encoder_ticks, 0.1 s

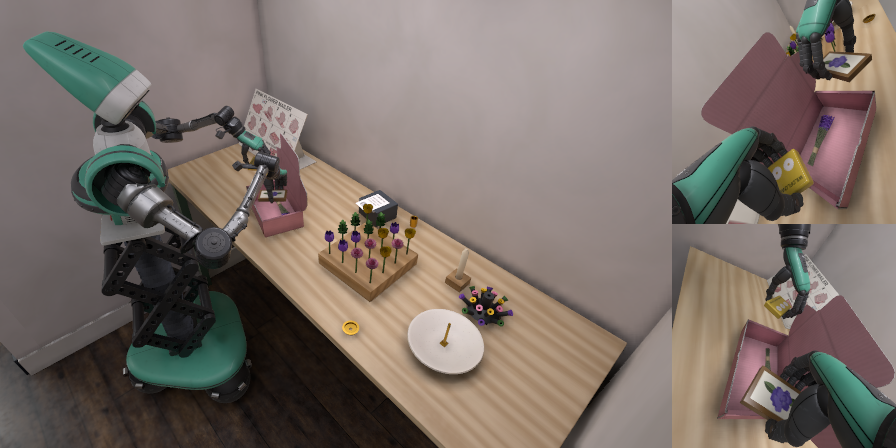R joints 51 45 -46 111 77 -74 -16, 451 -87 185, -1 0 -100, 39 92 0, 54, tips 15 10 124, 21 78 125, 4 79 125, -12 79 122, -28 90 109. L joints 34 49 -31 125 52 -79 17, 446 145 182, 0 1 -100, -84 54 0, 51, tips 16 -12 124, 21 -78 125, 3 -78 126, -13 -78 121, -28 -90 109. Torso joints 315. Base. Camera 212 -1274 1026, 29 71 -64, 92 -38 -1
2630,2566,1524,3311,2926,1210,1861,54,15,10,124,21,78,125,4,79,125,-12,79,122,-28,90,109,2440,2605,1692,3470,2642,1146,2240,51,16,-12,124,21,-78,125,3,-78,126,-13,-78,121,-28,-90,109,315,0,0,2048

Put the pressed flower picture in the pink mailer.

2626,2569,1527,3294,2953,1207,1807,39,14,24,123,21,70,125,4,75,125,-13,76,121,-28,90,109,2451,2589,1676,3437,2701,1175,2128,37,17,-29,122,21,-70,124,4,-73,125,-13,-76,121,-28,-90,109,315,0,0,2048
